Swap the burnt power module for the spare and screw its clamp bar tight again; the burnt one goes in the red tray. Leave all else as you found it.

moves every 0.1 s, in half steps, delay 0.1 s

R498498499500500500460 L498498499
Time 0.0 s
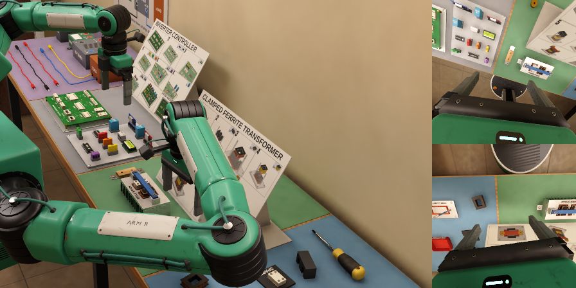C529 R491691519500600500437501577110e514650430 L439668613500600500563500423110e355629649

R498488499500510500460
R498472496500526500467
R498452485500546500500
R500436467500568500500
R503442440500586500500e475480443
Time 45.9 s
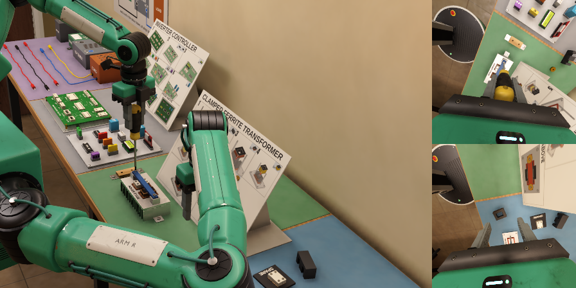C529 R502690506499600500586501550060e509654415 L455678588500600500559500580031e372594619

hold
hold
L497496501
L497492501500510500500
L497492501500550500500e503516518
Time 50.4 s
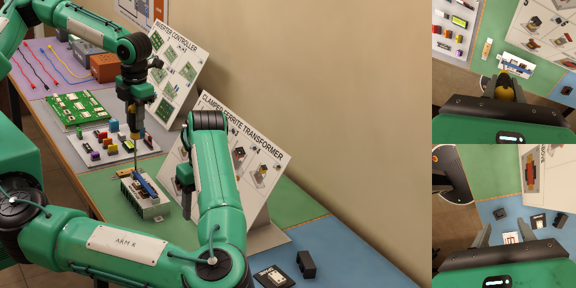C529 R501690506499600500586500550060e509654415 L455678588500600500575500434031e376612634

L496502502498380499500
L496502502498380499500e490456467
L496502500500382500500
L497502498502382501500
L496502500500390500500e498458458
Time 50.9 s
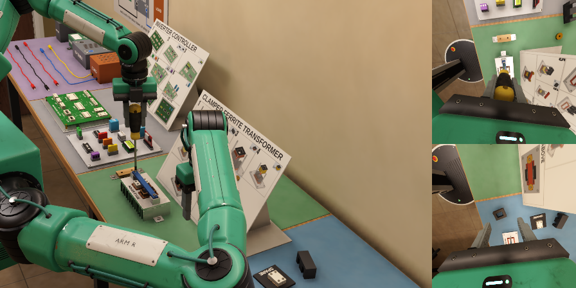C529 R501690506499600500586500550060e509654415 L455678589500600499597500523031e373601626

L497502501500428500500
hold
hold
hold
L496492500501500498500
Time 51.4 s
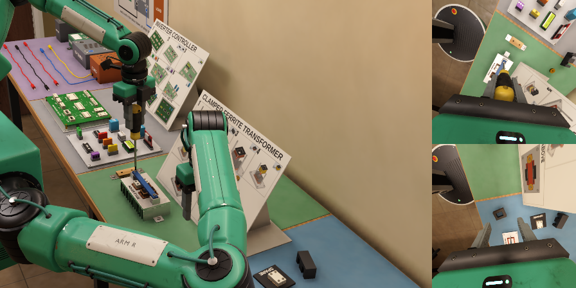C529 R502690506499600500586500550060e509654415 L455678588500600500564500577031e373594620

L496482500501504498500
L499478497500518500500
L499484494500536500500
L501488491500560500500
L506488487500580500500
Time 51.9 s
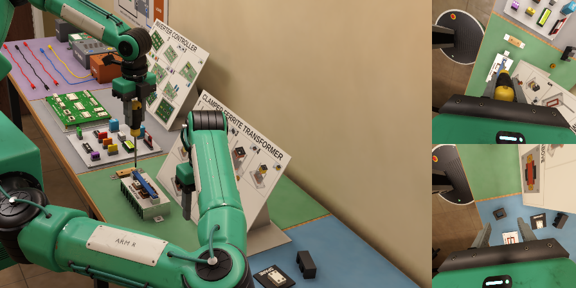C529 R501690506499600500586500550060e509654415 L455675588500600500573500568031e372595621

L507490481500596500500e521534523
L507494481498602499500e523534520
L508494479498606499500e526536519
L510494478500606500500e530538519
L510496478500606500500e532538516
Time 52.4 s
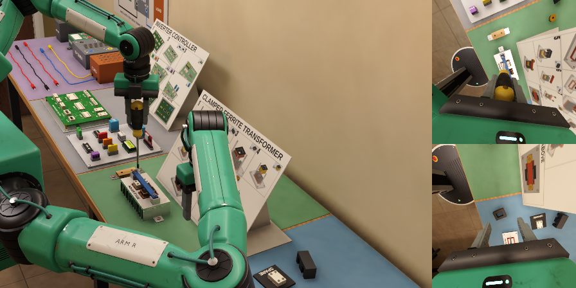C529 R502690506499600500586500550060e509654415 L458673583500600500600500491031e377603627

L510498478500606500500e532536513
L508498479498606499500e532538513
L510498478500606500500e531536510
L510498478500606500500e533536507
L510498478500606500500e533534504
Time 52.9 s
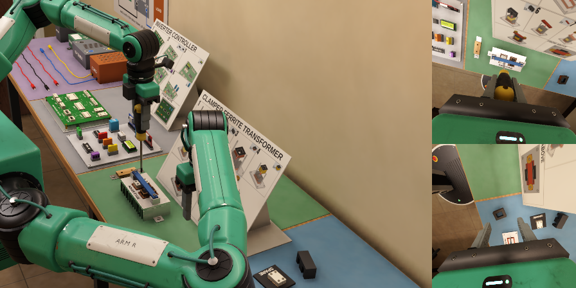C529 R502690506499600500586500550060e509654415 L461672578500600500551500414031e384612630

L510498478500606500500e531534503
L507498481498606499500e531536503
L510498480498606499500e529534502
L510498478500606500500e533532497
L508500477501606498500e534534495
